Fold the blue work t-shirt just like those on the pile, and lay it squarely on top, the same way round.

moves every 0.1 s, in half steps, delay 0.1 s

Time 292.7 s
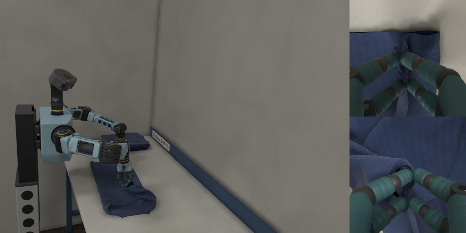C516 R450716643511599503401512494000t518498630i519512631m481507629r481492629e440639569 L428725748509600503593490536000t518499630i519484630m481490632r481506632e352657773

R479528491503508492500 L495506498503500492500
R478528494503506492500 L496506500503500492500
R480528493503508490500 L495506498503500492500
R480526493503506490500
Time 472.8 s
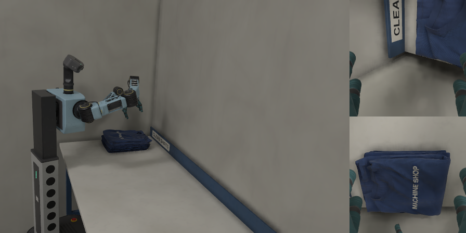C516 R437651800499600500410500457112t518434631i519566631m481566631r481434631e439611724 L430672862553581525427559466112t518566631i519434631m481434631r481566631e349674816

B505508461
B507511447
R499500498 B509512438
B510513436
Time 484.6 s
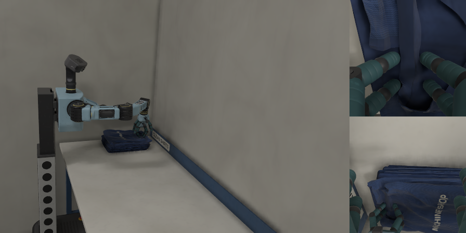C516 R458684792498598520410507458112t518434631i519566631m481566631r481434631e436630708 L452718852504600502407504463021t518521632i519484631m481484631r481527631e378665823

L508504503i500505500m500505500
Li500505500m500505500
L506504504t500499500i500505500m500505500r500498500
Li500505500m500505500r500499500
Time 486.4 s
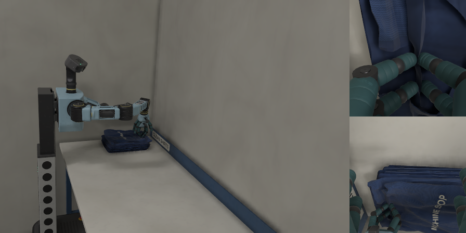C516 R458684792498598520410507458112t518434631i519566631m481566631r481434631e436630708 L454718853504600502407505463000t518518630i519502628m481506627r481522629e380662824

L495488498
L493484498499502503500
L492484497
L493484498
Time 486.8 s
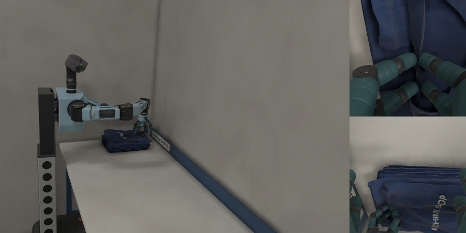C516 R458684792498598520410507458112t518434631i519566631m481566631r481434631e436630708 L453717853504600502407504463000t518518630i519502629m481505627r481522630e379662824

L492486497499500503500
L490490495
L486492493500500504500
L484494493500500504500
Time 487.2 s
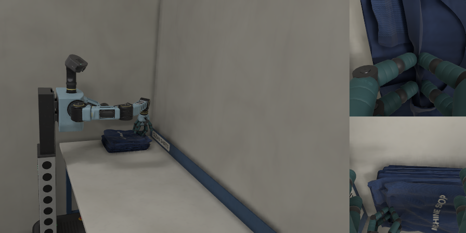C516 R458684792498598520410507458112t518434631i519566631m481566631r481434631e436630708 L453715853503600501407503464000t518518630i519502629m481505627r481522630e379662824

L484494493498500505500
L484494493498500505500
L484494493r500480492
L484496493498500505500
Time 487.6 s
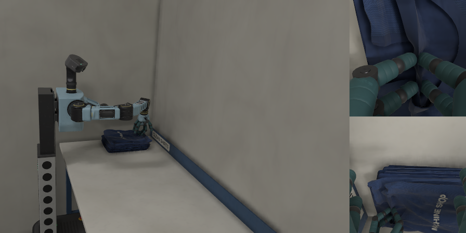C516 R458684792498598520410507458112t518434631i519566631m481566631r481434631e436630708 L451714852500600501407500464000t518518630i519502628m481505627r481522630e379663824

L489496494
hold
hold
hold
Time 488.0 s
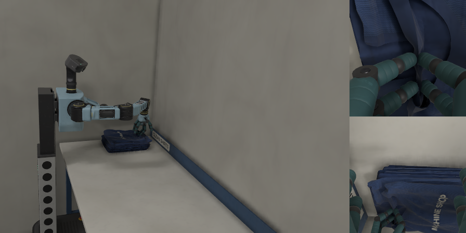C516 R458684792498598520410507458112t518434631i519566631m481566631r481434631e436630708 L449714852498600500407498464000t518518630i519502628m481505627r481522630e379663824

L501498502501500497500
L505498502502500495500
L510498505503500492500
L512498504503498492500
L512498504503498490500
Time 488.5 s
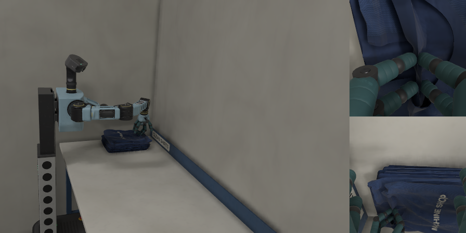C516 R458684792498598520410507458112t518434631i519566631m481566631r481434631e436630708 L450714852500600501407500464000t518518630i519502628m481505627r481522630e379663824

L512498504503498490500
L510498505503498490500
L511498506503498492500
L511498506503498492500
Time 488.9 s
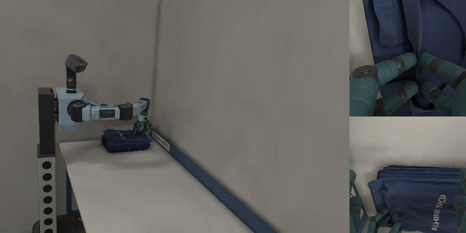C516 R458684792498598520410507458112t518434631i519566631m481566631r481434631e436630708 L453714853505600502407505463000t518518630i519502629m481505627r481522630e379663824

L513496506505498491500
L512496504505498491500
L512498504503500492500
L512498504503500490500
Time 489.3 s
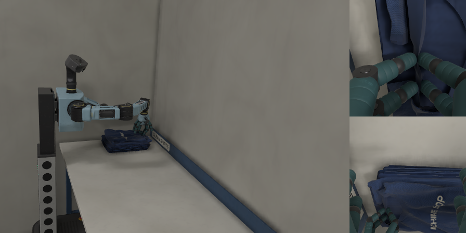C516 R458684792498598520410507458112t518434631i519566631m481566631r481434631e436630708 L455714854509600504408510462000t518518630i519502629m481505627r481522630e379663824

L512498504503498490500
L512498504503498490500
L510498505503498492500
L512498504503498492500
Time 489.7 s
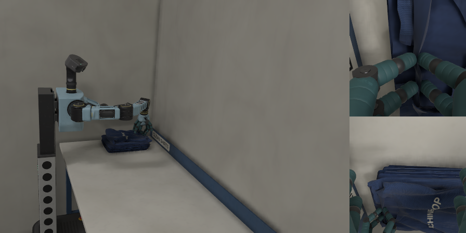C516 R458684792498598520410507458112t518434631i519566631m481566631r481434631e436630708 L458714855513599506409514461000t518518630i519502629m481505627r481522630e379663824

L510498505503498492500
L508498503
hold
L500498500501500497500
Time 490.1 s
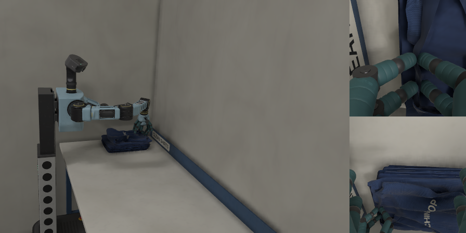C516 R458684792498598520410507458112t518434631i519566631m481566631r481434631e436630708 L460713856517598508410519461000t518518630i519502629m481505627r481522630e379662824

L497498499
hold
hold
hold
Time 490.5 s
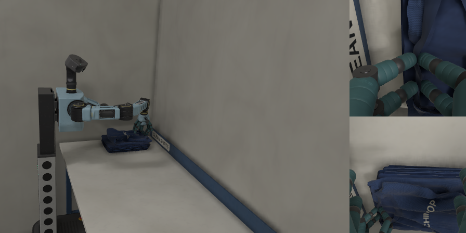C516 R458684792498598520410507458112t518434631i519566631m481566631r481434631e436630708 L461713857518598508410520461000t518518630i519502629m481505627r481522630e379662824

R476482505496500500500
R456466513488500498500
R437454521484500498500
R430450523482500498500
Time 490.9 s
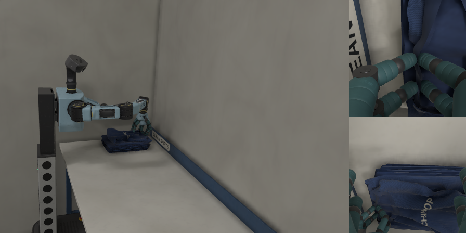C516 R455682793498598517410506458112t518434631i519566631m481566631r481434631e435629709 L461713857518598508410520461000t518518630i519502629m481505627r481522630e379663824

R430448523482500498500
R430448523482500498500
R430448523482500498500
R433452522482500498500
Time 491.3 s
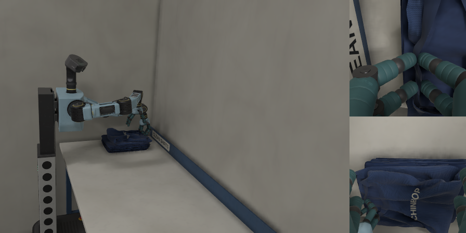C516 R444674797499600507410503457112t518434631i519566631m481566631r481434631e432623716 L461713857518598508410520461000t518518630i519502629m481505627r481522630e379663824

R452464515487500499500
R471480507
hold
hold
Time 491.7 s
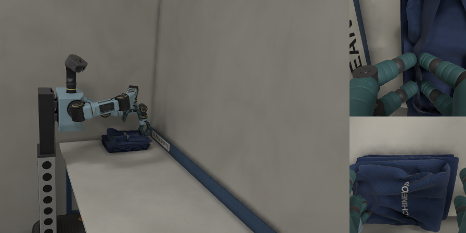C516 R436668800500600500410500457112t518434631i519566631m481566631r481434631e429619723 L460713857518598508410520461000t518518630i519502629m481505627r481522630e379663824

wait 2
Lt500486495i500516490m500512492r500481494
L497500499t500493498i500501497m500497499r500489497
L499500498t500502501i500482502m500478504r500498501
Lt500506501i500476502m500473504r500502501
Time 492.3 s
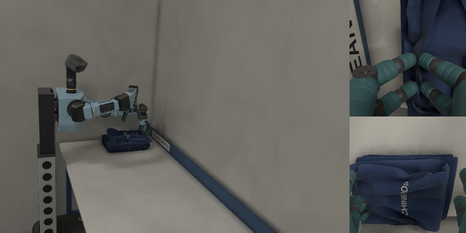C516 R436668800500600500410500457112t518434631i519566631m481566631r481434631e428619724 L461714857518598508410520461000t518517630i519501629m481504627r481521630e379663824

L501500497t500508501i500476502m500473503r500505502
L499500498i500487501m500486501r500504501
R499498496 L499500498t500501500m500495500
L499500498
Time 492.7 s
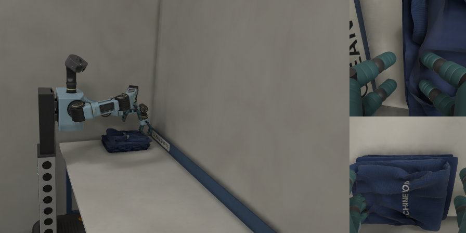C516 R436668800500600500410500457112t518434631i519566631m481566631r481434631e428619724 L461714857518598508410520461030t518523631i519478631m481477631r481522631e380662824

hold
L499500498
L500500500
hold
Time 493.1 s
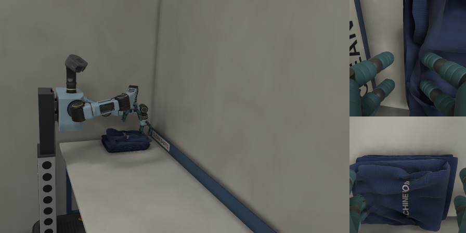C516 R436668800500600500410500457112t518434631i519566631m481566631r481434631e428619723 L461714857518598508410520461030t518523631i519477631m481476631r481523631e380661824

hold
L497496497
L497486497
L499476498
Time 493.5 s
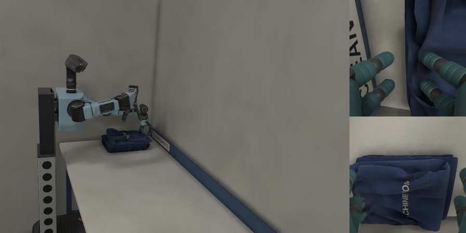C516 R436668800500600500410500457112t518434631i519566631m481566631r481434631e428619723 L462714857518598508410520461030t518523631i519477631m481476631r481523631e380660824

L499468498
L500464500
L499462498
L497462499
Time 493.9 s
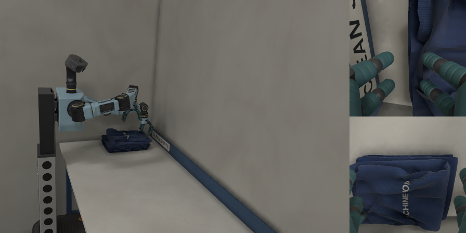C516 R436668800500600500410500457112t518434631i519566631m481566631r481434631e428619723 L462711857518598508410520461030t518523631i519477631m481476631r481523631e381659824

L484466504
L465472510
L452474515501500497500
L444476516
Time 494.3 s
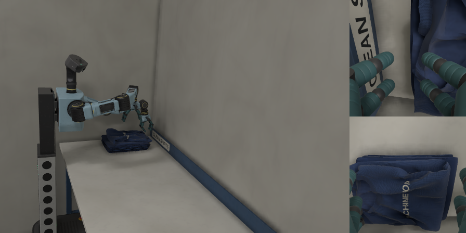C516 R436668800500600500410500457112t518434631i519566631m481566631r481434631e428619723 L461705858518598508410520461030t518523631i519477631m481476631r481523631e380660825

L442476516501500497500
L444476516502500499500
L444476516502500499500
L444476516502500499500
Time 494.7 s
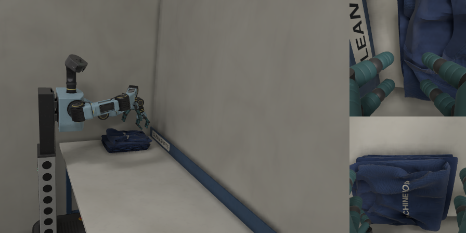C516 R436668800500600500410500457112t518434631i519566631m481566631r481434631e428619723 L452701861520598509410522461030t518523631i519477631m481476631r481523631e374669826

L444476516501500497500
L446478517501500497500
L461484511
hold
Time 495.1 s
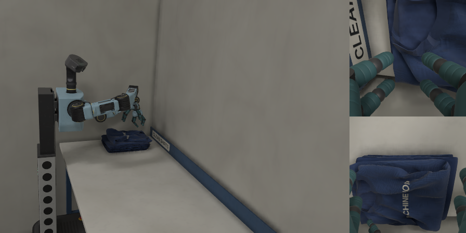C516 R436668800500600500410500457112t518434631i519566631m481566631r481434631e428619723 L444698864522597510411524462030t518523631i519477631m481476631r481523631e369675828

hold
hold
L497498499
hold
L496500500499492498500t500496500i500505500m500505500r500495500
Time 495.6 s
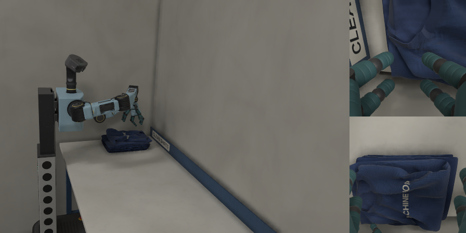C516 R436668800500600500410500457112t518434631i519566631m481566631r481434631e428619723 L441697865522597510411524462030t518523631i519477631m481476631r481523631e367676828

L494506502499478496500
L493510505496466495500t500496500r500495500
L492514507495458493500t500496500i500505500m500505500r500495500
L493514509495456493500t500496500i500504500r500495500
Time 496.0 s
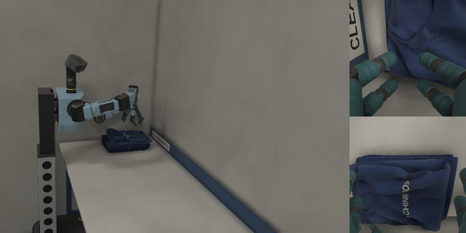C516 R436668800500600500410500457112t518434631i519566631m481566631r481434631e428619723 L441698866522597511415525453022t518519631i519481631m481480631r481519631e367676827

L493514509495454493500t500496500i500504500m500505500r500495500
L492514507493454494500t500496500i500505500m500505500r500495500
L492514507493454492500t500496500m500505500r500495500
L492514507494454491500t500496500i500504500m500505500r500495500
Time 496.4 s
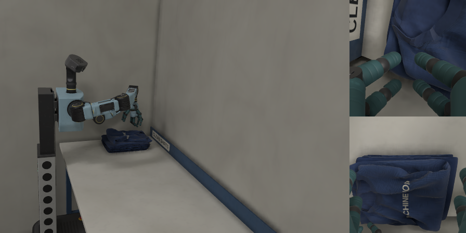C516 R436668800500600500410500457112t518434631i519566631m481566631r481434631e428619723 L440700867523597513430525433013t518514631i519486631m481486631r481513631e367678825

L492514507494454491500t500496500i500505500m500505500r500495500
L492514507495454493500t500496500m500505500r500495500
L491514510495454493500t500496500i500505500m500505500r500495500
L493514509495454493500t500495500i500505500m500505500
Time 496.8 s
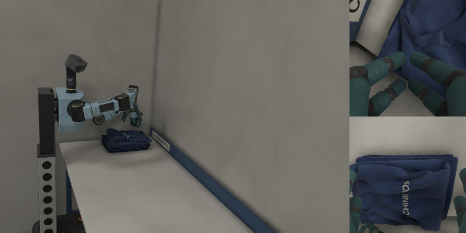C516 R436668800500600500410500457112t518434631i519566631m481566631r481434631e428619723 L439703869523596515451525417003t518509631i519491631m481491631r481508631e366680823

L492514507493454494500t500499500i500502499m500502499r500497499
L492514507493454494500t500493497i500510495m500511495r500488495
L492514507494454491500t500492496i500512494m500513494r500486494
L492514507494454491500i500511495r500487494
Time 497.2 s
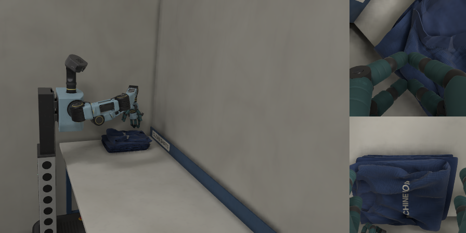C516 R436668800500600500410500457112t518434631i519566631m481566631r481434631e428619723 L438705871522596517474523406000t518506631i519494631m481493631r481506631e367680821

L490514508495454493500t500498499i500505499m500506498r500494498
L492514507496462495500i500504499m500505498r500495498
L495516504497476497500
L498518501499488498500i500504498r500495497
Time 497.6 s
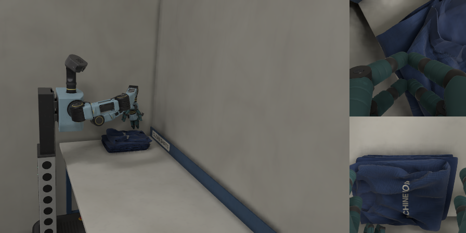C516 R436668800500600500410500457112t518434631i519566631m481566631r481434631e428619723 L437708873521596520499521402000t518506631i519494631m481493631r481505632e367681819

L497518499
L497518499
L497518499t500498499m500505497
L497518499t500495498i500508497m500509496r500491496
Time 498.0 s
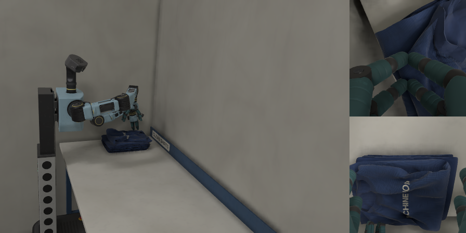C516 R436668800500600500410500457112t518434631i519566631m481566631r481434631e428619723 L437711873521596521505520402000t518506631i519494631m481493631r481506631e366682818

L497518499t500489495i500517491m500518490r500482490
L497514499t500484491i500524485m500525485r500475484
hold
Lm500525485r500475485
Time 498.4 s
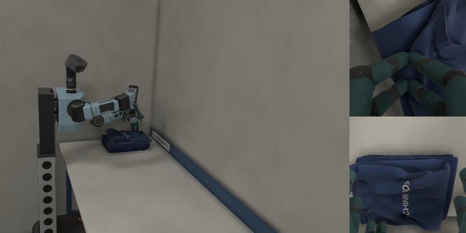C516 R436668800500600500410500457112t518434631i519566631m481566631r481434631e428619723 L437714873521596521505520402000t518505630i519495630m481494631r481505631e366682818

L499500498
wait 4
L499500498
L499502498
L499504498
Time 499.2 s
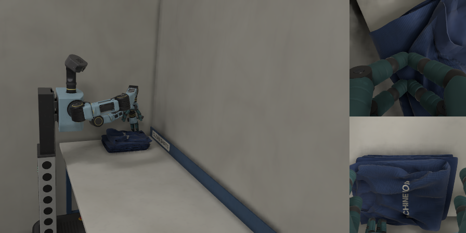C516 R436668800500600500410500457112t518434631i519566631m481566631r481434631e428619723 L437715873521596521505520402000t518505630i519495630m481494631r481505631e366682818

L499506498
L499506498
L499506498
hold
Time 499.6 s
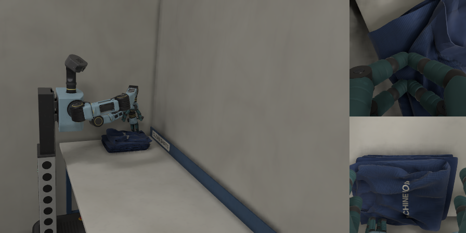C516 R436668800500600500410500457112t518434631i519566631m481566631r481434631e428619723 L437716873521596521505520402000t518505630i519495630m481494631r481504631e365683818

L499504498
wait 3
L503502501
L507502506
L510502509
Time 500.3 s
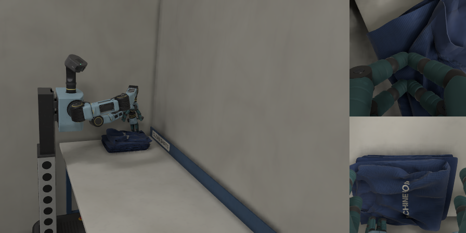C516 R436668800500600500410500457112t518434631i519566631m481566631r481434631e428619724 L437716873521596521505520402000t518505630i519495630m481494631r481504631e366682818

L513502510
L514502509
L514502509
L514502509
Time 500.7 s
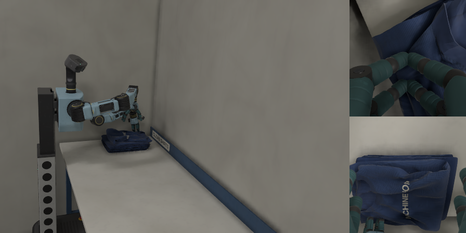C516 R436668800500600500410500457112t518434631i519566631m481566631r481434631e428619724 L439716875521596521505520402000t518505630i519495630m481494631r481504631e367681819

L512502508
L509502507
hold
hold
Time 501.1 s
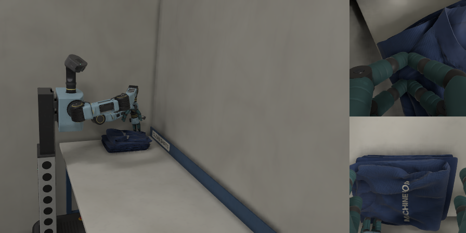C516 R436668800500600500410500457112t518434631i519566631m481566631r481434631e428619724 L441716876521596521505520402000t518505630i519495630m481494631r481504631e369679821

hold
hold
L503502503
L509502507
L513502510
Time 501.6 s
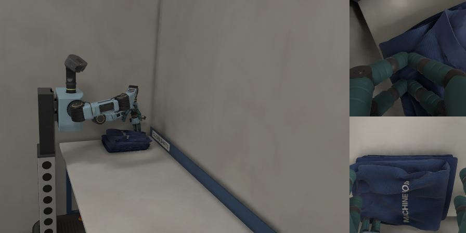C516 R436668800500600500410500457112t518434631i519566631m481566631r481434631e428619724 L441716877521596521505520402000t518505630i519495630m481494631r481504631e369678821

L515500511
L515502511
L514502509
L514502509
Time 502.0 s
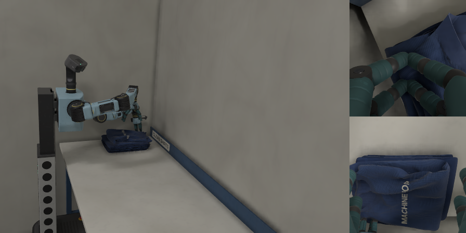C516 R436668800500600500410500457112t518434631i519566631m481566631r481434631e428619724 L444716878521596521505520402000t518505630i519495630m481494631r481504631e370675823

L513500510
L509500507
L506502504
hold
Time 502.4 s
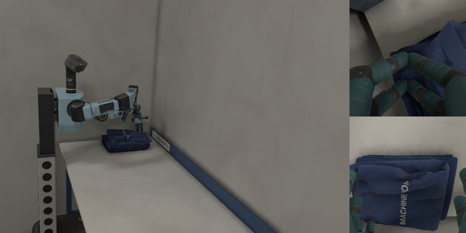C516 R436668800500600500410500457112t518434631i519566631m481566631r481434631e428619723 L446716880521596521505520402000t518505630i519495630m481494631r481504631e372673824

hold
hold
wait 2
R503508507503500497500t501503500i500497500m500496500r500503500
R508518514507500495500t501505500i500495500m500494500r500505500
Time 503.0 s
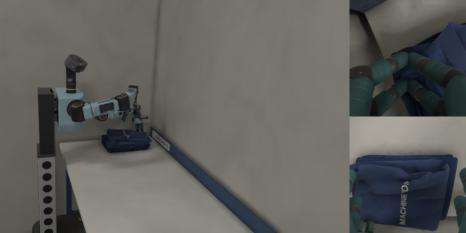C516 R436668800500600500410500457112t518434631i519566631m481566631r481434631e428619723 L446716880521596521505520402000t518505630i519495630m481494631r481504631e372673824

R512524519510500492500t500505500
R513528521512498491500t500505500i500496500m500495500r500504500
R513528521512498491500t500505500i500496500m500495500r500504500
R511528522513500490500t500505500i500496500m500495500r500504500
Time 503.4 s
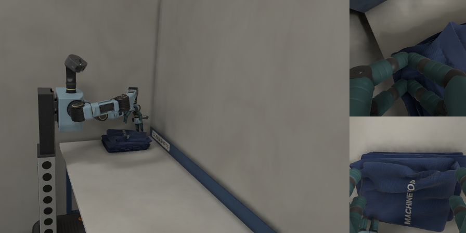C516 R438672803504600505410506457103t519441631i519560631m481559631r481440632e428621724 L446716880521596521505520402000t518505630i519495630m481494631r481504631e372673824

R513528523514500492500t500504500i500496500m500495500r500504500
R513528523512500493500t500504500i500496500m500495500r500503500
R513528523512500491500t500504500i500496500m500495500r500503500
R513528521512500491500t500504500i500496500m500495500r500503500
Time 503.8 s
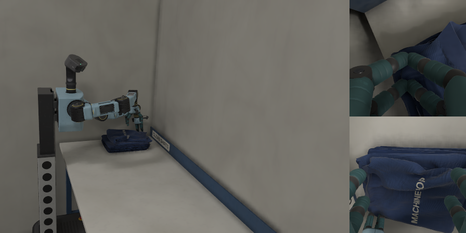C516 R441677807508599512410512457092t519447631i519555632m481553631r481445632e429623724 L446716880521596521505520402000t518505630i519495630m481494631r481504631e372673824

R511528522513500490500t500504500i500496499m500495500r500503499
R513528521513500490500t500504500m500495500r500503499
R513528521512500491500t500505500i500496500m500495500r500504500
R513528521512500491500t500505500i500495500m500495500r500505500
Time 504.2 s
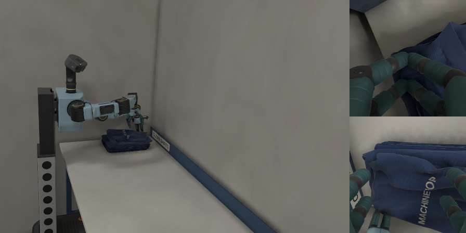C516 R443681811513598518411519459083t519452631i519551631m481547631r481448631e429625724 L446716880521596521505520402000t518505630i519495630m481494631r481504631e372673824

R513528523512500491500t500505500i500494500m500495500r500505500
R513528523514500492500t500505500i500495500m500495500r500505500
R513528523513500490500t500505500i500495500m500495500r500505500
R513528521512500491500t500505500i500495500m500495500r500505500
